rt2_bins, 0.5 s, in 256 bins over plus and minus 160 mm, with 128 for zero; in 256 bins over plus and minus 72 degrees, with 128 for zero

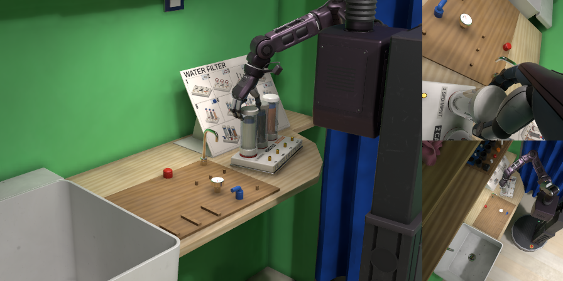R 457 -194 177, -5 -32 -95, 43 85 -31, 52, tips 12 7 104, 20 71 105, 5 71 105, -8 33 50, -18 33 45. Base. Camera -451 1211 733, 56 -75 -36, -80 -60 0

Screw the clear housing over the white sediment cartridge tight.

0 129 127 127 128 128 27 139 128 128 128 128 128 128 128 128 128 128 129 127 128 128 128 128 128 128
